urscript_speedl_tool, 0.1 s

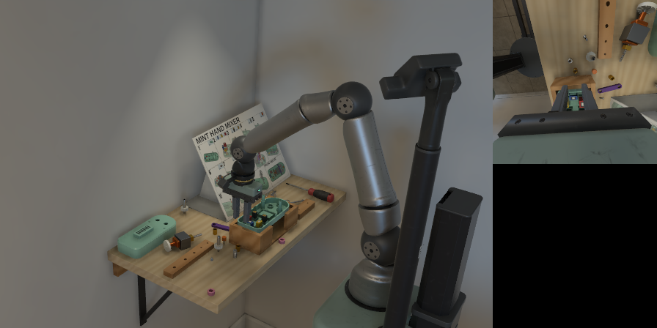R 23 957 1574, 0 100 0, -83 0 56, 26. Base. Camera 1080, 2 44 90, 100 -4 0

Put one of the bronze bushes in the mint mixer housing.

speedl(in_tool([0.021, 0.005, 0.191, 0.00, 0.00, 0.00]), a=5)
rq_move(195)
set_base([0.000, 0.000, 0.00])
